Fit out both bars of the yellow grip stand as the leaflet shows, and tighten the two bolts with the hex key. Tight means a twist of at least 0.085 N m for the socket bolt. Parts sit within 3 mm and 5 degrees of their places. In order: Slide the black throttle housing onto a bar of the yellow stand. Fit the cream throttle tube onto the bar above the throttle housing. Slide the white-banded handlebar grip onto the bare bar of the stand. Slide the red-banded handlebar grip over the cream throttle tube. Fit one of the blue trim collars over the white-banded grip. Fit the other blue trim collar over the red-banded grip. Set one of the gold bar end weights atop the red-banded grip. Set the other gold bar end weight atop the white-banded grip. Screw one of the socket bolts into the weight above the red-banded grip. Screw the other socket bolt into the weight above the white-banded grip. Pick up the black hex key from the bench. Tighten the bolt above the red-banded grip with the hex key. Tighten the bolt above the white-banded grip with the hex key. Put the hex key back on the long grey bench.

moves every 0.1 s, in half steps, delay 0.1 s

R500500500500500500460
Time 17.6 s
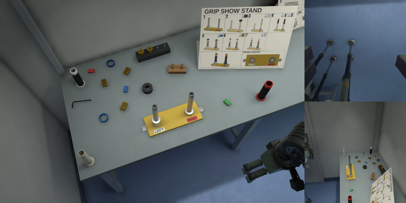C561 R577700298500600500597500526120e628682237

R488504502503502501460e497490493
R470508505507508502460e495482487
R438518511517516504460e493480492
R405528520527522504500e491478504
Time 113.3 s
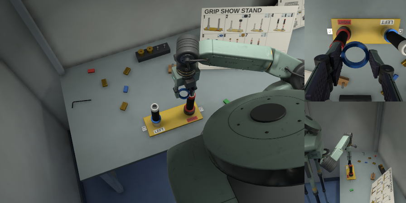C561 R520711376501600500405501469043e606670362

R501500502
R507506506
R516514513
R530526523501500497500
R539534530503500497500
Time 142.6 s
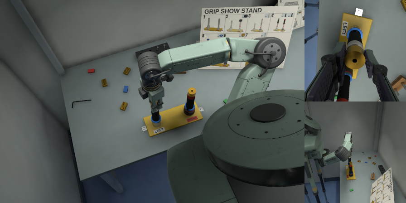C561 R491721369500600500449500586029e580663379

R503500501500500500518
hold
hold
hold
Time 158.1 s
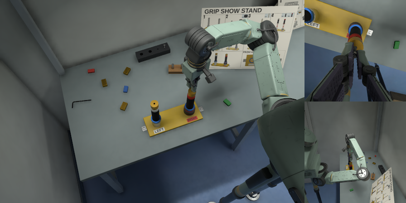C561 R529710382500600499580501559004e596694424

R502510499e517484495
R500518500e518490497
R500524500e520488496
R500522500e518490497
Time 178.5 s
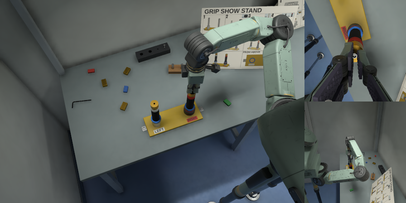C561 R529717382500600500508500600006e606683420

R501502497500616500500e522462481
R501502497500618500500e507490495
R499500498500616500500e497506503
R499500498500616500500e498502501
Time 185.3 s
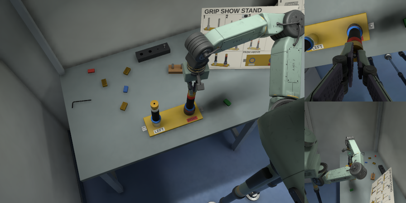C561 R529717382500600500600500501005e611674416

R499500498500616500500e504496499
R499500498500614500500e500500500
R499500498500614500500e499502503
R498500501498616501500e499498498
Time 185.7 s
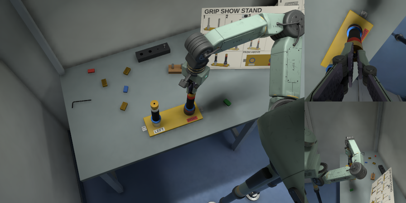C561 R529717382500600500570500428005e611674416

R498500501500614500500e501496497
R498500501500616500500e500500500
R500500500500614500500e499504503
R500500500500616500500e496510506
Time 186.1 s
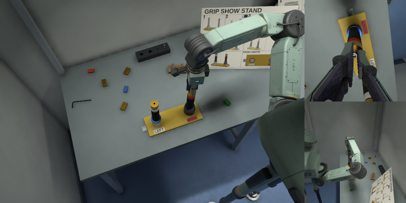C561 R529717382500600500495500400005e610674416

R500500500500614500500e497506503
R500500500500614500500e500500500
R500500500499614498500e500500500
R500500500499616498500e498502501
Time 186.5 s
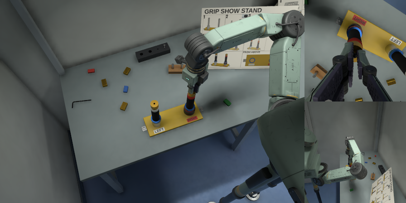C561 R528717382499600500424500435005e610675416

R500500500499614498500e502498499
R502500499500614500500e504496499
R502500499500616500509e508486493
R502500499500604500500e511474485
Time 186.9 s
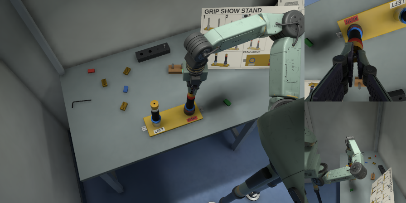C561 R528717382500600500401500512005e610674416

R502500499499590498500e506488493
R500500500499554498500e497506503
hold
hold
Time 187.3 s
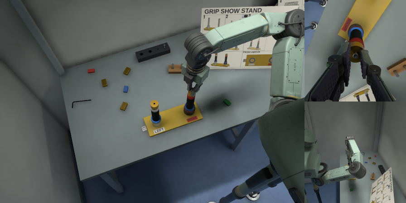C561 R529717382500600500425500567015e611672415

hold
R499486503500498500510
R493474509500496500509
R473466525500482500500
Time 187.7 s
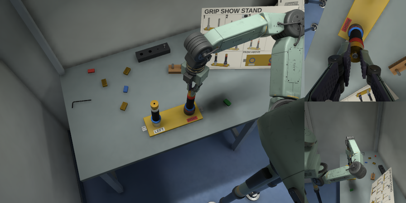C561 R528716382500600500426500567015e611672415

R450468547500466500500
R425480572501450502500
R412494588501440502500e420538520
R411500597501434502500e417542517
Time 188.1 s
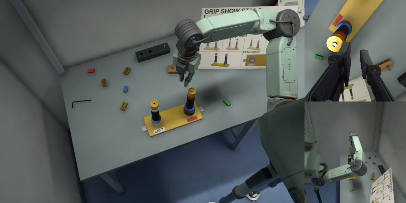C561 R519710391500600499413500550017e603673416

R420502604503434501500e425536510
R436502615503434501500
R451502622503434501500e454510497
R459502632503432501500e460496490
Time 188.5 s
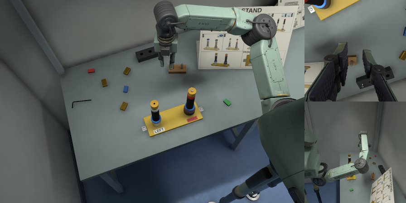C561 R503710412500600499400500506024e587681419

R464504632503432503500
R474518626503432503500
R486538619503432501500
R503566606503434501500
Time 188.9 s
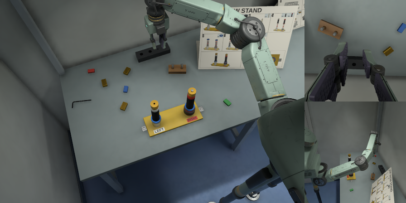C561 R496711438500600499409500459024e577682417

R516586595503434503500
R523600592503432503500
R523600587503434501500
R525600585503436501500
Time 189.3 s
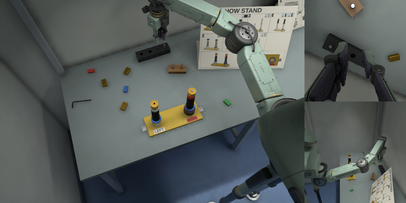C561 R498727459500600499438499422024e575691419

R522592579503440501500
R518572564503452501500
R510548541503468501500
R505522519
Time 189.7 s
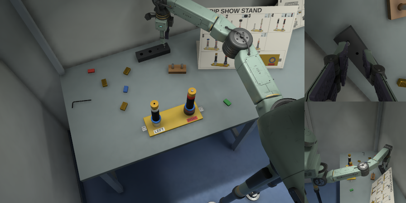C561 R503745474500600499474499403024e574700421

R503508507500494500500
hold
R497500499500500500500
R500502500
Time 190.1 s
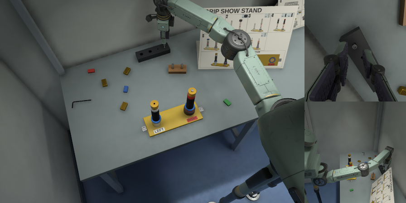C561 R504748477500600499481499402024e573702421

R500510500
R500522500
R497536499502502499500
R498546501
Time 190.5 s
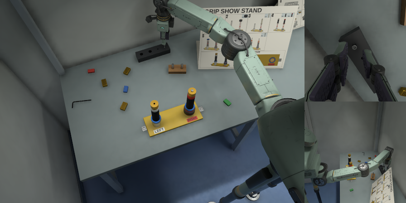C561 R503750477499600500481500402024e573703421

R498542501
R500526500
hold
R500502500
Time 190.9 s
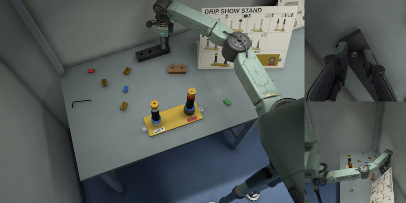C561 R503758477500600501480501402024e575707422

hold
hold
R500500500500500500476
hold
hold
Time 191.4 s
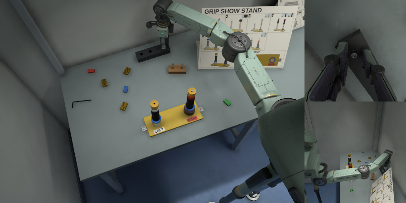C561 R503758477500600501480501402021e575707422

hold
hold
hold
hold
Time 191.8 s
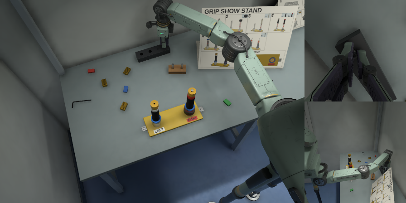C561 R503758477500600501480501402005e575707422

hold
hold
hold
hold
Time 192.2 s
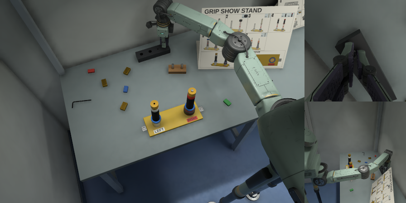C561 R503758477500600501480501402004e575707422

hold
R500492500
R500482500
R500466500
R499452498
R500436494500496500500
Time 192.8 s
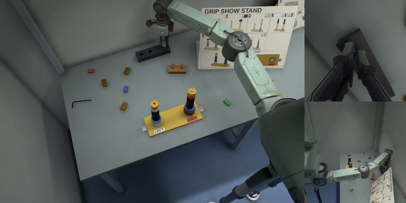C561 R503755477500600501480501402004e574705422

R499428481500488500500
R498432451499472498500
R495438422499454498500
R494444397500440500500
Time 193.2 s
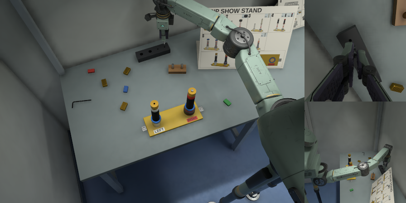C561 R503741472500600501489501401004e576698421

R493450383498432501500e548464503
R494456380497430499500e535462497
R494456376497426499500e523474498
R495456377497428499500e512484498
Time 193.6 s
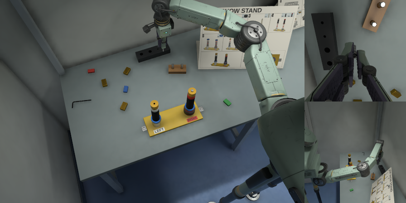C561 R501730450499600502534502406004e585691422

R494454374496426500500e500482496
R493456376497428499500e493480492
R493456376497428499500e494460485
R493456378497428499500e486456482
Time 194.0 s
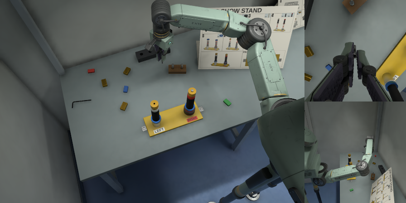C561 R500721424499600501576501435004e586687421

R493454378497428499500
R491456377497428499500
R490456375497426499500
R491456379500428500500
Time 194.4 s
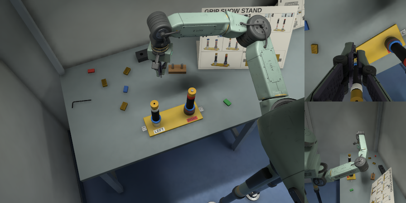C561 R498712400500600500598500480004e582680417

R495460388500434500500
R495470416497452499500
R497480448497470499500
R499492475498484501500
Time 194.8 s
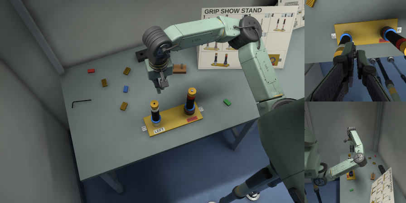C561 R497704377500600500597500525004e573677413

R501498491500494500500
hold
R498500501
R497500499
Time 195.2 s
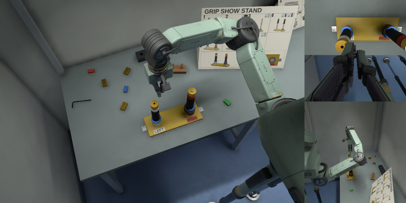C561 R497703374500600500595500532004e571677412

R491502493
R482506486
R473514480
R472520477
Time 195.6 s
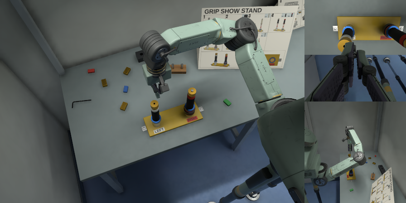C561 R495704373500600500595500532004e569677411

R481518484
R491514493
hold
R500502500
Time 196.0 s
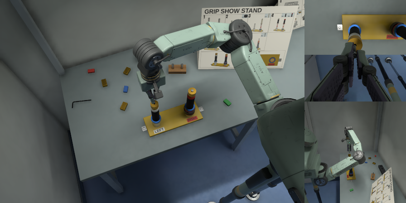C561 R491707370501600500595499532004e565678410

hold
hold
R500502500501494502500
R501506502501480502500
R501510502500470500500
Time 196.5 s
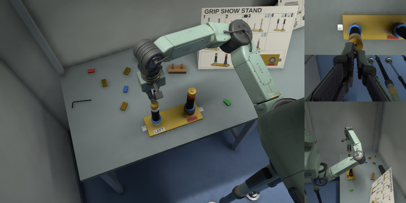C561 R491708369500600500594500533004e565678410

R500508500500466500500
R499506498500466500500
R501504497500468500500
R501504497498466501500
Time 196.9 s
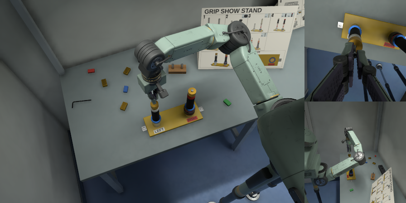C561 R491708370499600501585500553004e564681411

R501504497498466501500
R500500500500466500500
R501500502502468499500
R499502503502466499500
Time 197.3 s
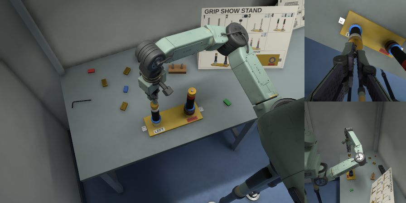C561 R491709369499600500570501572004e563683412

R498504501500468500500
R498502501500466500500
R500502500500466500500
R500502500500474500500
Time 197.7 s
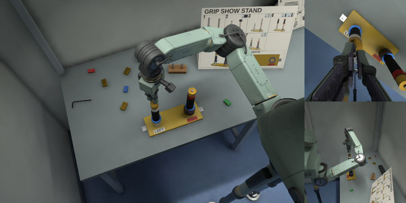C561 R491709370499600500551500586004e562686412

hold
R500502500
R500500500500500500500
hold
R500500500
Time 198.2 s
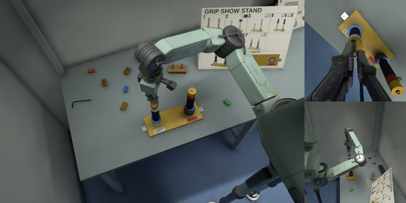C561 R491710370499600500540500592004e561687412

R502504499
R500508500e507492502
R500516500e513484501
R500524500e520478501
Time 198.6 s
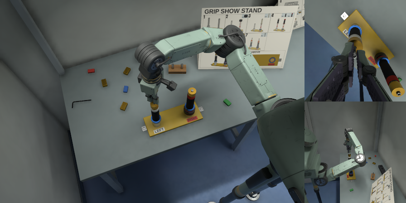C561 R491711370499600500540500592004e562687413

R500526500e520480501
R500518500e515482501
R500512500e511488500
hold
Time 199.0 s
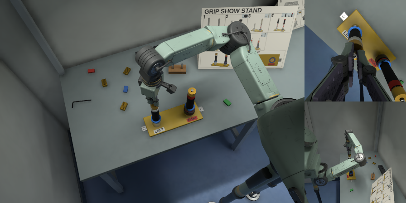C561 R491715370499600500540500592004e565683413

hold
hold
R501498497500506500500
R501500497500538500500
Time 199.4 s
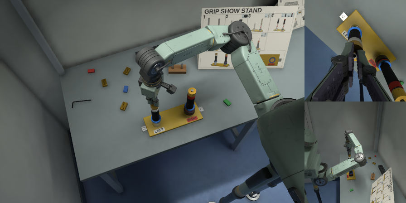C561 R491716370499600500541500591004e566682413

R501502497500574500500
R501504497498594501500
R501504497498596501500
R501504497499598498500
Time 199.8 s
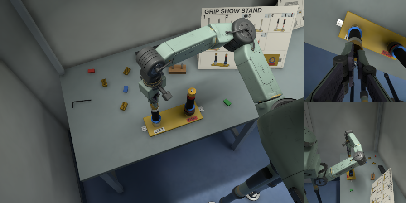C561 R491716370499600500580501560004e568678412

R501504497499598498500
R499504498498600501500
R499504498498598501500
R499504498499598498500
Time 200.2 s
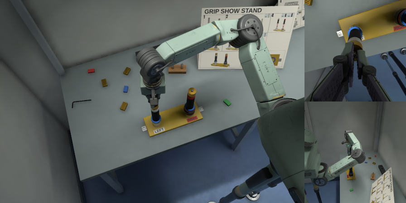C561 R491716369499600500600501494004e571670409

R499504498499598498500
R499502498498600501500
R500502500500600500500
R500504500500598500500
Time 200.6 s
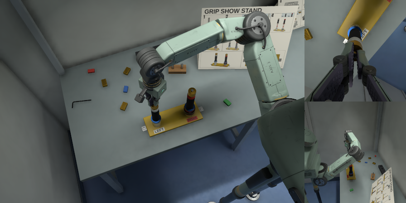C561 R491716369499600500573501432004e574663405

R500504500500598500500
R500504500498598501500
R500502500497598499500
R500502500499596498500
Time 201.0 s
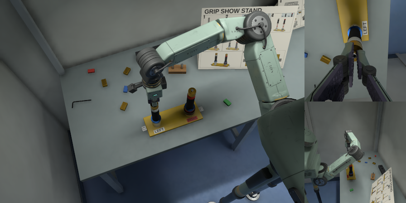C561 R491716369499600500512500401004e574662404

R500502500499598498500
R501502502500598500500
R501502502500598500500
R501502502499598498500
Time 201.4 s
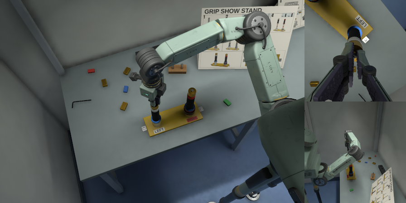C561 R490716369499600500446500416004e574662404

R503502501499598498500
R503502501499598498500
R503502501497598499500
R503504501497598499500
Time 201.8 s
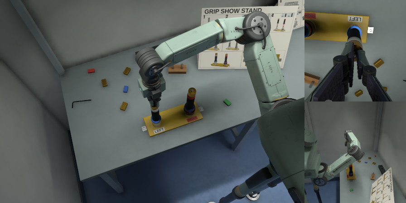C561 R490716369499600500404499470004e574662404

R503502501499598498500
R503502501499598498500
R504502499499598498500
R504502499499584498500
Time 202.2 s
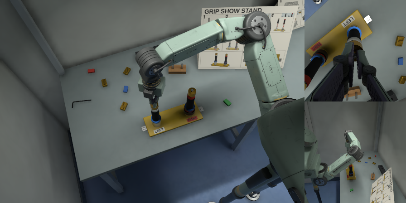C561 R490716370499600500408499539004e574662404

R504502499499550498500
R504502499497520499500
hold
hold
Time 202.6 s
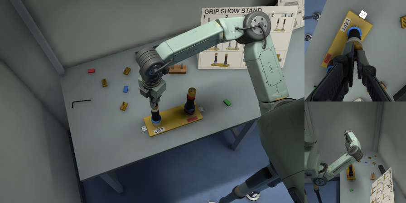C561 R490716370499600500425499566004e574662404

R500500500500500500500
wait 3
R500500500500500500510
R500500500500500500509
hold
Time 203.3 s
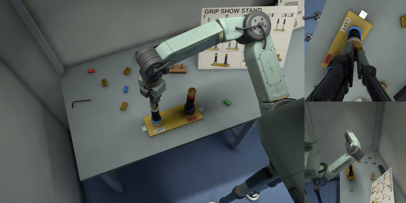C561 R490716370499600500425499566005e574662404

hold
R500500500500490500500e496510506
R501500497500452500500e474562534
R501502497500412500500e464592544
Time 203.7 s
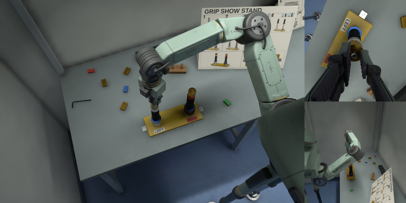C561 R490716370499600500424499564015e574663405

R500506500500388500500
R500504500502384499500
R501500497502384499500
R501500497502384499500
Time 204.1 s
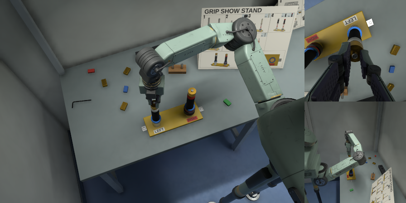C561 R491717369499600500400499500015e568677412

R500502500500382500500
R500502500501382502500e493516505
R500502500500382500500e499506503
R502500499502384499500e500500500
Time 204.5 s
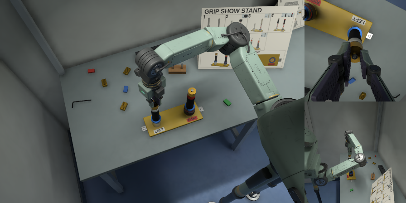C561 R491717369499600500432499427015e565684413

R502500499500384500500e498506501
R500500500501382502500e503500501
R501500502501382502500e503500501
R500500500502384499500e504494499
